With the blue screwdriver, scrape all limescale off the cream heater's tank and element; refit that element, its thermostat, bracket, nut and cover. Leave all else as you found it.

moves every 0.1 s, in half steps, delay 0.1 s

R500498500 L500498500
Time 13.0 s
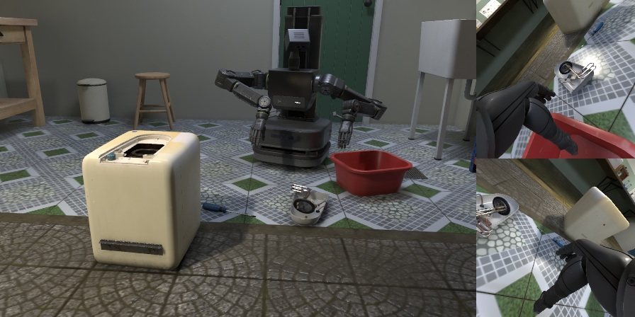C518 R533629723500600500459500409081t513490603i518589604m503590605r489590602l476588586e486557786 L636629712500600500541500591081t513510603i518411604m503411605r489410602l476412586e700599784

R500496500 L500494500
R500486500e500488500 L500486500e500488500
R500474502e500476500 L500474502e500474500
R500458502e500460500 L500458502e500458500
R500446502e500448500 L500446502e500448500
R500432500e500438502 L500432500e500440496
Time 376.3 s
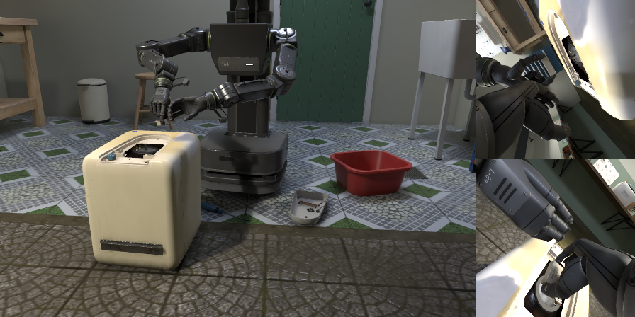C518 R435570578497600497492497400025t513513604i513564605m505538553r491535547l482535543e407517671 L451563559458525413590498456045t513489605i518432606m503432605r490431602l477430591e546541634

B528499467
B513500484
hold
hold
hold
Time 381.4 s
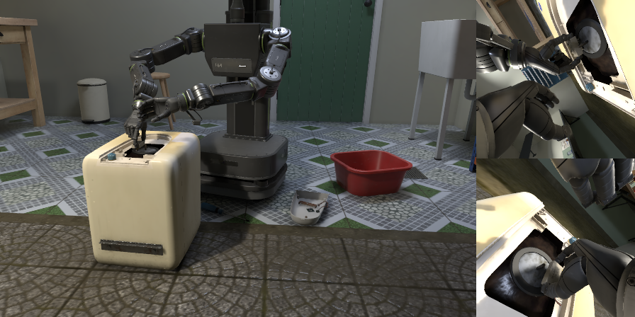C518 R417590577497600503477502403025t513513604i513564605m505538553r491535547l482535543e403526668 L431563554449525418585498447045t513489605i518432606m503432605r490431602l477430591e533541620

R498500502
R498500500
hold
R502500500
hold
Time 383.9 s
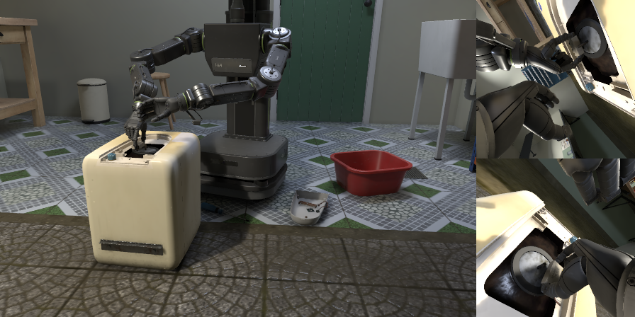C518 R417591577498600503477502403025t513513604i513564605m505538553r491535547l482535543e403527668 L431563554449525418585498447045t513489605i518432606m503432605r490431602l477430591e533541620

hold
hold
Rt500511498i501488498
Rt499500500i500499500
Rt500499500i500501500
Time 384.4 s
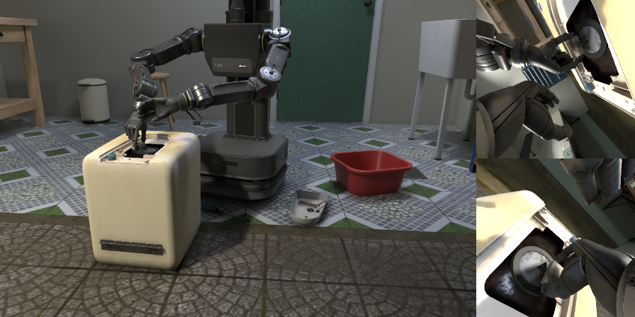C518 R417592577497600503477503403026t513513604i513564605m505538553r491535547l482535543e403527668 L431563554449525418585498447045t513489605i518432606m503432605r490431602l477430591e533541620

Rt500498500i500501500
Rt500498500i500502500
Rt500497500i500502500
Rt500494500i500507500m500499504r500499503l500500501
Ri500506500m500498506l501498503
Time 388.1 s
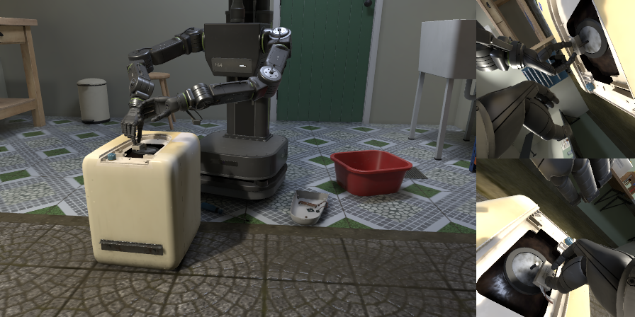C518 R415588577500600500477500403007t512525604i513553605m505536563r492534556l482533550e400526670 L431563554449525418585498447045t513489605i518432606m503432605r490431602l477430591e533541620

R502532502
R502534504i500502501
hold
Rt500504500i500498500r500500499
Rt501509498i501492498m500500498r500500498l501500498
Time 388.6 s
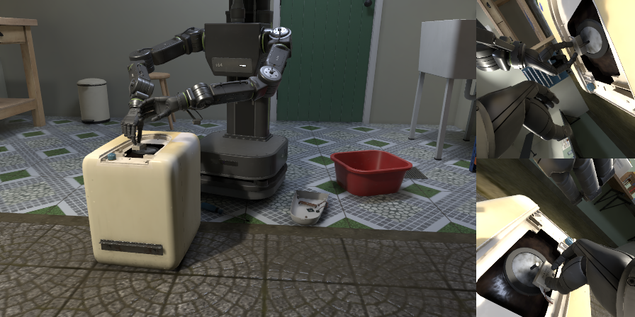C518 R415589577501600499477499403007t512524604i513552605m505536563r492534556l482533550e401527670 L431562555449525417585498447045t513489605i518432606m503432605r490431602l477430591e533541620

Rt501514496i502488496m500500497r500500497
Rt501513496i502489496
Rt501511497i501493497m500500497r500500498l501500498
Rt501498501i498511503m500500502r500500502l500500502
Rt502497502i498512504m500500502r500500502l500500502
R498528500l500500501
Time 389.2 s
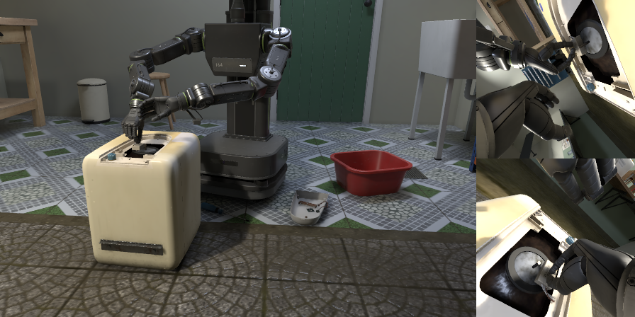C518 R415589577501600500477501403000t511527603i514544602m505536559r492533553l483533547e401527670 L431562555449525417585498447045t513489605i518432606m503432605r490431602l477430591e533541620

Rt502497503i499507503m500500501l500500501
Ri499508503m500500501
Rt503498502i499509502
Rt503497502i498510502
Ri498510501
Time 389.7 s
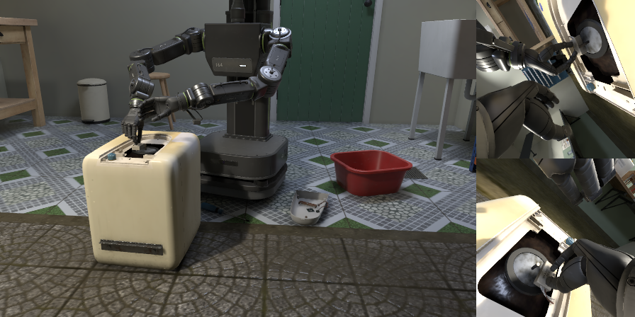C518 R415589577501600500477500403005t511526604i514549605m505536562r492534555l482533550e401527670 L431562555449525417585498447045t513489605i518432606m503432605r490431602l477430591e533541620

R500528504t504497501i498509501
R498500504t504497501i498508501e496494500
R498462504i499507501e485474504
R498424504
R502392502t501499500i499502500
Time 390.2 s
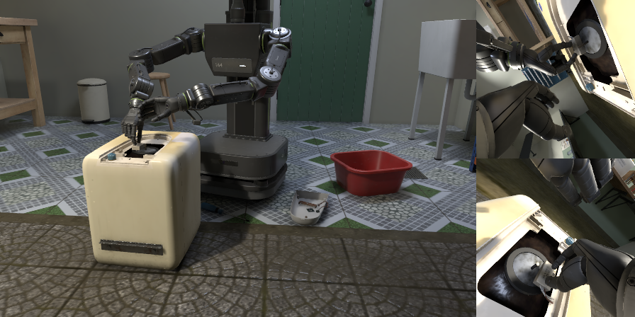C518 R415588577501600501477501403009t513525605i512556606m505536562r492534555l482533550e401526670 L431563554449525418585498447045t513489605i518432606m503432605r490431602l477430591e533541620

R502406502t498501499i500496499
Rt498502499i501494499
hold
R502492502
R502496502
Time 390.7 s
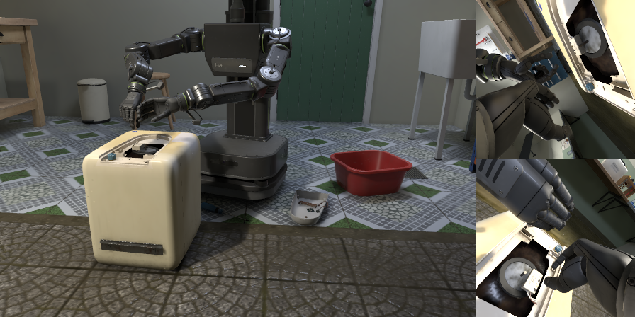C518 R415574577500600500477500403009t513525605i513555605m505536562r492534555l482533550e397519671 L431563554449525418585498447045t513489605i518432606m503432605r490431602l477430591e533541620

hold
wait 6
Rt499498500i500503501m500500502
Rt499488502i500514502m499503515
Rt499476501i502523501m498519534
Rt500469499i505528499m499537540
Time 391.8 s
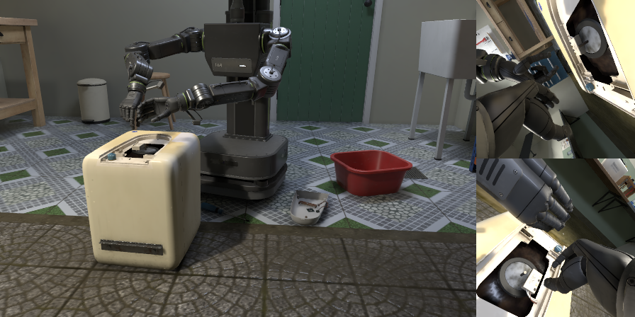C518 R415574577500600500477500403018t512519606i513562607m505537571r492534555l482533550e397519671 L431563554449525418585498447045t513489605i518432606m503432605r490431602l477430591e533541620

Rt501475497i504522498m500545528
Ri505513498m502538511
Rm501522500
Rm501510499
Ri501501500
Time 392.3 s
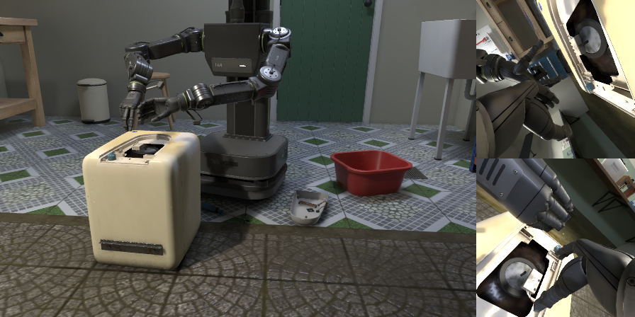C518 R415574577500600500477500403081t513490604i519588605m505588605r492534555l482533550e397519671 L431563554449525418585498447045t513489605i518432606m503432605r490431602l477430591e533541620

hold
hold
R501494522500484500500t500505501i500499500m500498500
R501490544500470500500t500511501i500494501m500492500
R503486561500456500500t500515501i500489501m500488500
R504484569500452500500t499512500i500491500m500488500
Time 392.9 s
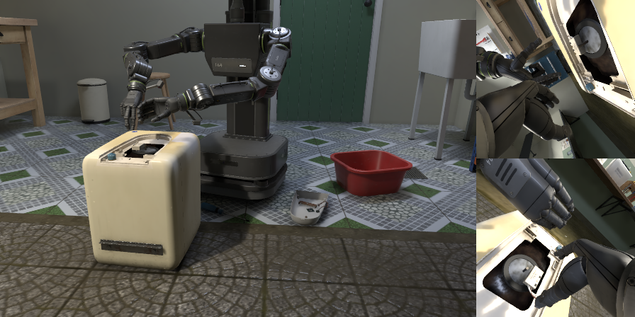C518 R415573580500600500485500401074t513497605i519583606m505585605r492534555l482533550e395519674 L431563554449525418585498447045t513489605i518432606m503432605r490431602l477430591e533541620

R506484569500448500500t499511500m500488500
R508484569500448500500t500505500i501494499m500488500e461486556
R512486568500448500500t500507500i501491499m500493500
R514486568500448500500i500491500m500495500
R520488567500448498500t500505500i499500500
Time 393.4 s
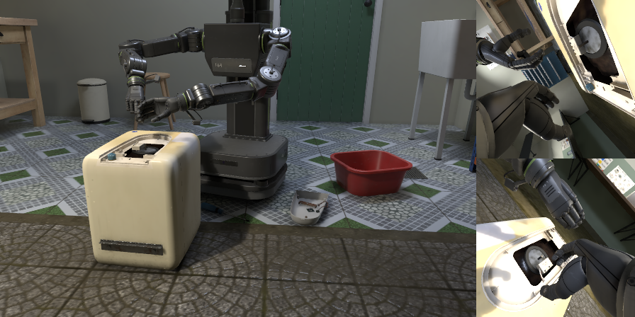C518 R416571593500600500519500402046t513511605i520570605m505569605r492534555l482533550e387517685 L431563554449525418585498447045t513489605i518432606m503432605r490431602l477430591e533541620

R523490565500446498500t501520497i499495500m500490498r500500499l500500499
R529492562500446498500t500503500i500497500m500498500r500500501l500500501
R533494560500446500500t501515496i500488498m500491498r500501499l500500499
R542498557500448500500t500490501i501500500m500504501r500500501l500500501
R546500556500448500500
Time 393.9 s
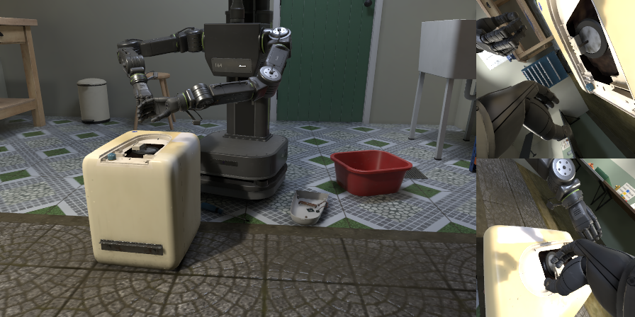C518 R421569606500600500554500416023t513525603i520560605m505560604r492534555l482533549e382516694 L431563554449525418585498447045t513489605i518432606m503432605r490431602l477430591e533541620

R552502552502448498500
R557504551502448498500i500502500e500502502
R563506548502448498500
R569508546500448500500
R575512545500448500500
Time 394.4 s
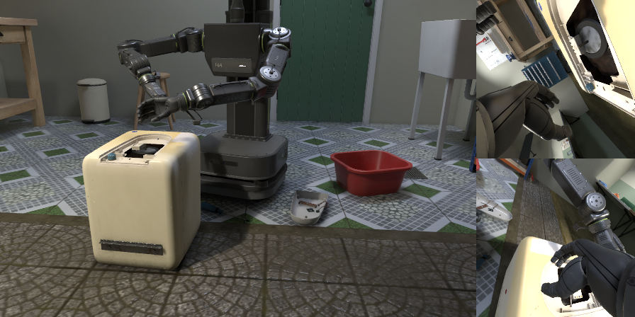C518 R431570615500600500577500437040t513513605i520565605m505566605r492534556l482533550e382517696 L431563554449525418585498447045t513489605i518432606m503432605r490431602l477430591e533541620

R580514541500448500500
R586516540500448500500
R590518539500448500500
R594520537500448500500
R597520535500448498500
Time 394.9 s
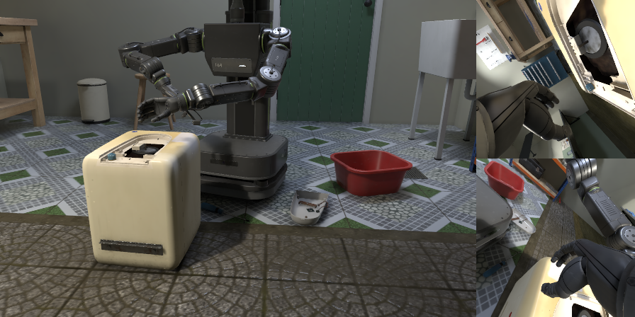C518 R447573623500600500594500467040t513513605i520565605m505566605r492534556l482533550e384520691 L431563554449525418585498447045t513489605i518432606m503432605r490431602l477430591e533541620

R601522534500448498500
R605522534500448498500e543522439
R607524532500448500500e550520433
R601522530500450500500
R576516523500464500500
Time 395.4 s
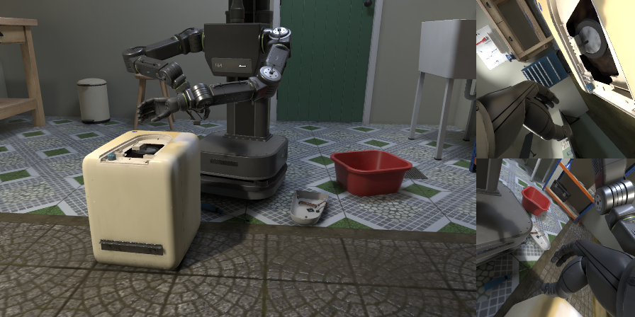C518 R466578629500600500600500501040t513513605i520565605m505566605r492534556l482533550e391524681 L431563554449525418585498447045t513489605i518432606m503432605r490431602l477430591e533541620

hold
R519504506
hold
hold
hold
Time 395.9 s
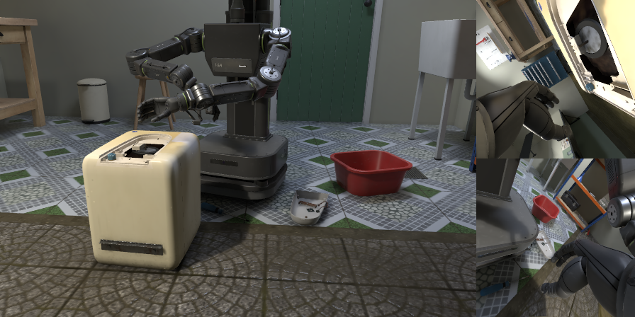C518 R474580632500600500599500514040t513513605i520565605m505566605r492534556l482533550e397527675 L431563554449525418585498447045t513489605i518432606m503432605r490431602l477430591e533541620

B499500501
B493500510
B482500526
B469500543
B459499556
B454499564
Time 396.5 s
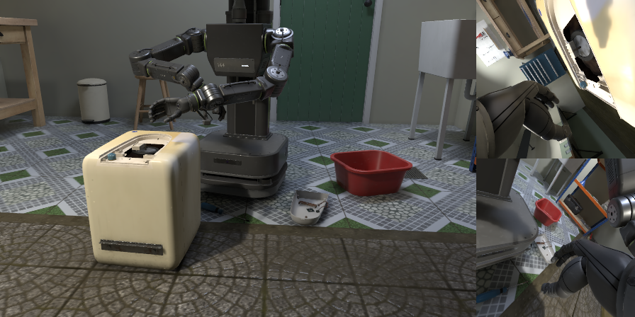C518 R482580636501600500598499520040t513513605i520565605m505566605r492534556l482533550e402527674 L444563556455526414588498453045t513489605i518432606m503432605r490431602l477430591e542541628

B453499565
B457499560
B466499548
B478500532
B490500515
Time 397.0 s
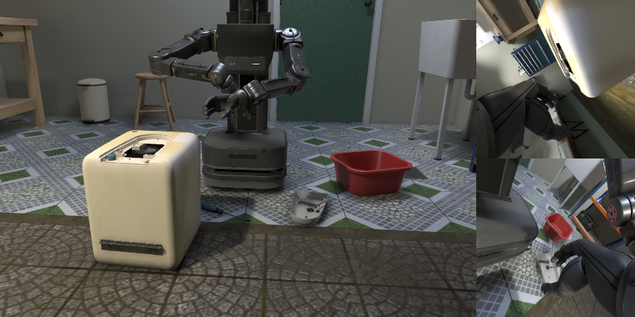C518 R507579654500600500591500541040t513513605i520565605m505566605r492534556l482533550e421527673 L488562568475525407596498473045t513489605i518432606m503432605r490431602l477430591e567541659

B499502510
B502506519
B502511535
B502515549
B502518560
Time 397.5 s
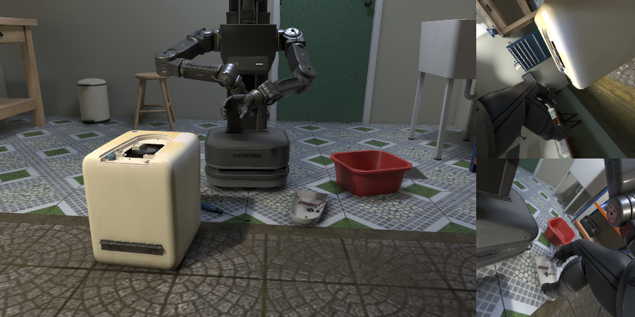C518 R517580655501600500588499548040t513513605i520565605m505566605r492534556l482533550e430527668 L505563568482525405598498481045t513489605i518432606m503432605r490431602l477430591e577541665

B502521568
B502522573
B503523576
B503522575
B502521571
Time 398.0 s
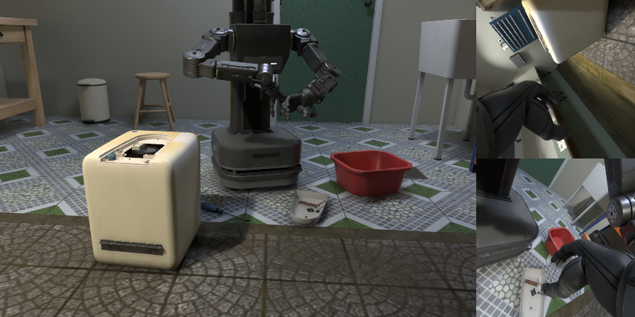C518 R551580657500600500573499568040t513513605i520565605m505566605r492534556l482533550e464527648 L561563570506525403600498506045t513489605i518432606m503432605r490431602l477430591e607541682

B502519563
B502516553
B502512541
B501508527
B500504512
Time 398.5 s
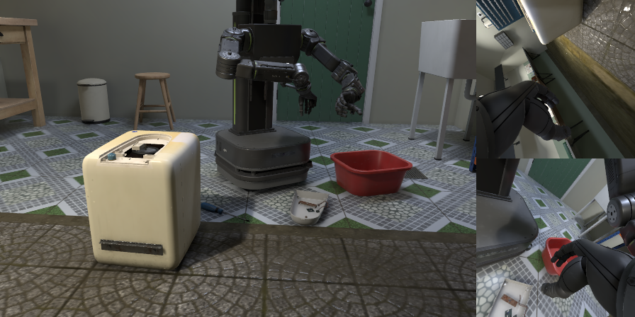C518 R580580666500600500557500582040t513513605i520565605m505566605r492534556l482533550e496527638 L608563583526525407596498527045t513489605i518432606m503432605r490431602l477430591e629541702

hold
hold
hold
hold
hold
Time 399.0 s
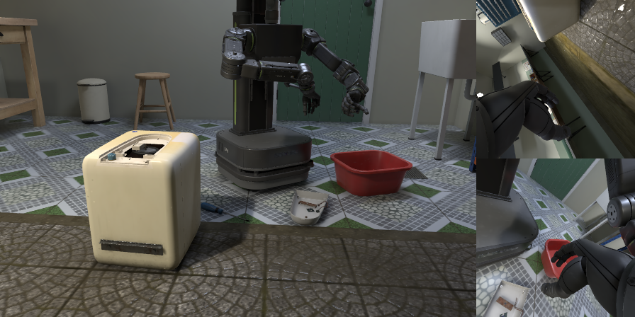C518 R583580668500600500555500583040t513513605i520565605m505566605r492534556l482533550e499527638 L612563584529525408596498529045t513489605i518432606m503432605r490431602l477430591e631541704

R500500502 L500500502
R500508502e502510500 L500508502e498510500
R500520502e502522500 L500520502e498524500
R500536500e502538500 L498534502e498538500
R500550500e502552500 L500548502e496552500
R500562500e502562502 L498560502e492562499
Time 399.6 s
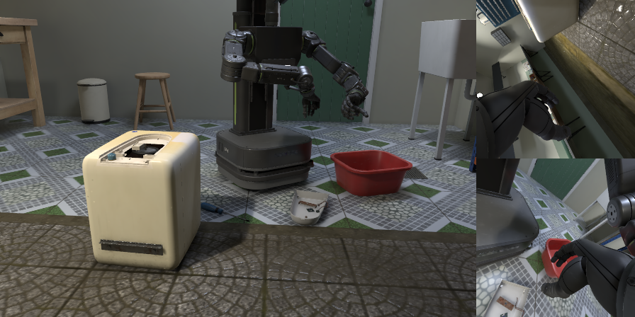C518 R583583668500600500555500583040t513513605i520565605m505566605r492534556l482533550e499529638 L612567584529525408596498529045t513489605i518432606m503432605r490431602l477430591e631543704

R500568502e502566502 L500568502e490568499
R500566502e502564502 L500564502e492566499
R500562502e502562500 L500560502e494562499
R500560502e500560500 L500558502e496560500
R500560500e500560500 L500558502e496560500
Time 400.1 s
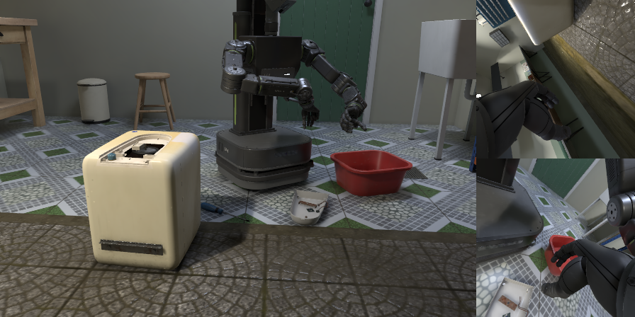C518 R583596668500600500555500583040t513513605i520565605m505566605r492534556l482533550e500541638 L612579584529525408596498529045t513489605i518432606m503432605r490431602l477430591e630555704

R500556500e500558500 L500556502e498560500
R500556500e500560500 L500556502e498560500
R500556502e500560500 L498556502e500560500
R500560502e500562500 L500558502e498562500
R500560502e500562500 L500558502e498562500
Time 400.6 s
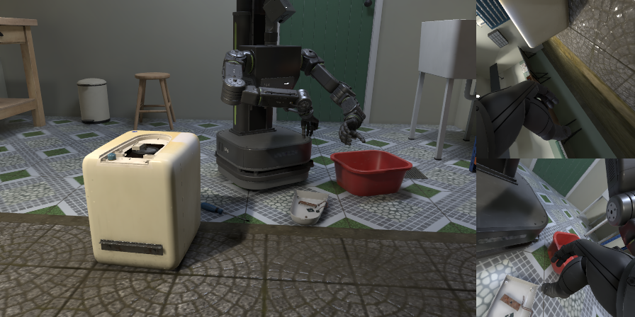C518 R583607668500600500555499583040t513513605i520565605m505566605r492534556l482533550e500552638 L612591584529525408596498529045t513489605i518432606m503432605r490431602l477430591e629567704

R500560500e500562500 L500558502e498562500
R500558500e500562500 L500558502e498560500
R500556500e500560500 L498556502e500558500
R500558502e500560500 L500556502e498560500
R500554502e500558500 L500552502e500558500
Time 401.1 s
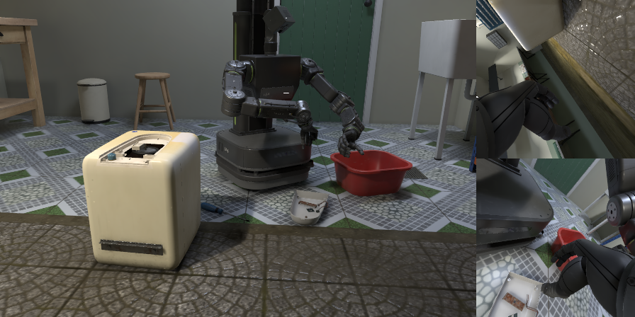C518 R583619667500600500555499583040t513513605i520565605m505566605r492534556l482533550e500564638 L612602585529525408596498529045t513489605i518432606m503432605r490431602l477430591e629578704

R500548502e500554498 L500546502e504552498
R500534500e500542498 L500534502e506540499
R500520500
hold
hold
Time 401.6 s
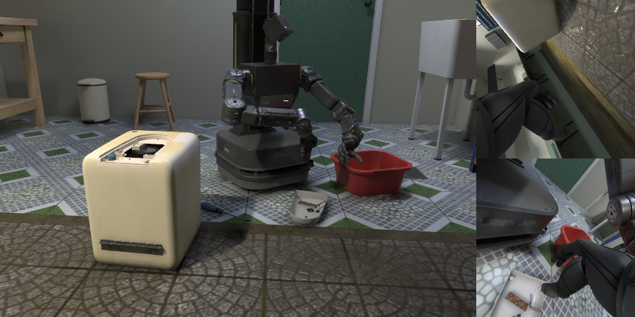C518 R583627668500600501555499583040t513513605i520565605m505566605r492534556l482533550e500573638 L613610585529525408596498529045t513489605i518432606m503432605r490431602l477430591e630587704

hold
R503540492
R506580485
R509612477
R509626475
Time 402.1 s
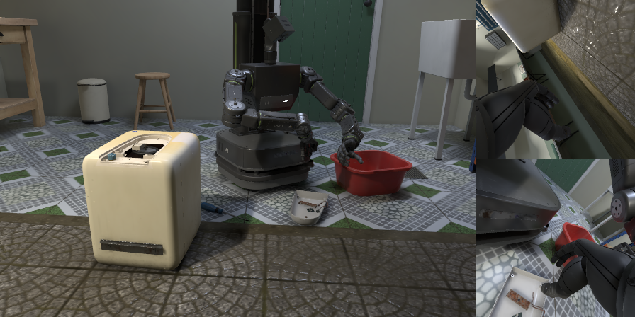C518 R583633666500600501555499583040t513513605i520565605m505566605r492534556l482533550e500576639 L612610585529525408596498529045t513489605i518432606m503432605r490431602l477430591e631588704

R509630475
R509630475e533558528
R509630473
R509624475
R506592483
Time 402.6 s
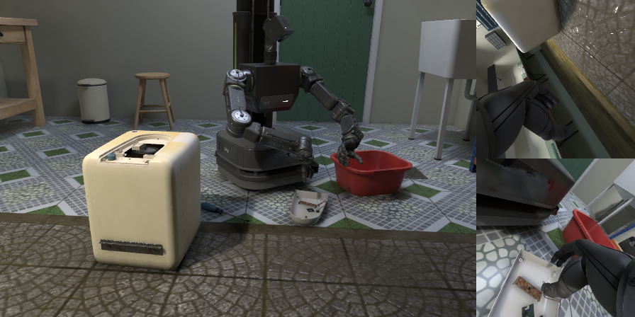C518 R585658661500600501555499583040t513513605i520565605m505566605r492534556l482533550e505588644 L612610585529525408596498529045t513489605i518432606m503432605r490431602l477430591e631588704

R503554490
hold
hold
R500502500498500500500
R500500500
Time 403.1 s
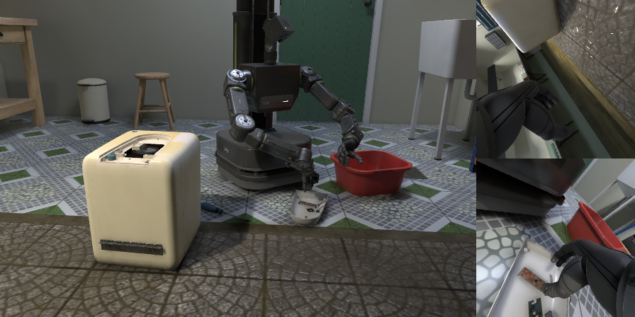C518 R586667659500600501555499583040t513513605i520565605m505566605r492534556l482533550e509593648 L612610585529525408596498529045t513489605i518432606m503432605r490431602l477430591e631588704

hold
hold
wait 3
R502538500500498500500t500502500i500498500m500498500
R506574503t500506500r500500499
R506590505t500502500
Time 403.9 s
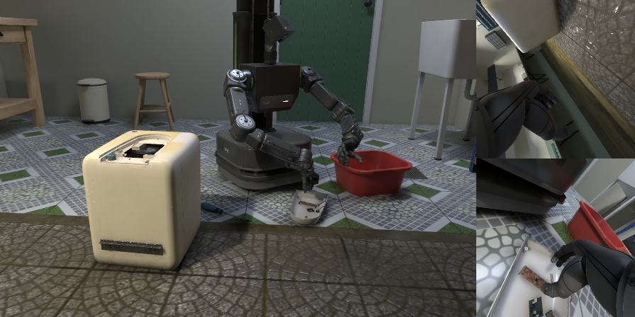C518 R586670659500600500555500584039t513514605i520565605m505565605r492534556l482533550e510594648 L612610585529525408596498529045t513489605i518432606m503432605r490431602l477430591e631588704

R504580504
R502564502
R500552502r500500501
R500536502
hold
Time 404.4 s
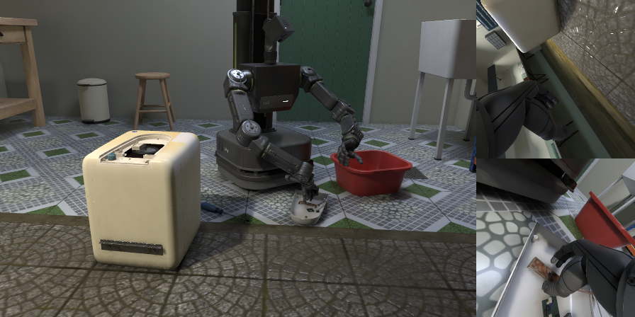C518 R587684659500600501554500584036t513516605i520564605m505564605r492533555l482533550e516601655 L612610585529525408596498529045t513489605i518432606m503432605r490431602l477430591e631588704

hold
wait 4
R500498498
hold
hold
hold
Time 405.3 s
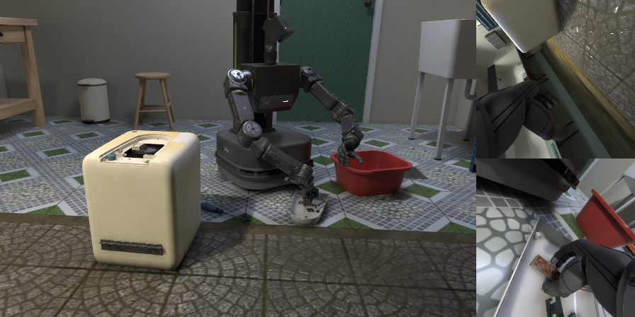C518 R587686659500600500554500584036t513516605i520564605m505564605r492533556l482533550e517603657 L612610585529525408596498529045t513489605i518432606m503432605r490431602l477430591e631588704

Rt500503500i500497500m500497500
Rt500505500i500495500m500495500
Rt500505500i500495500m500495500
Rt500505500i500495500m500495500
Rt500505500i500495500m500495500
Rt500501500i500499500m500499500
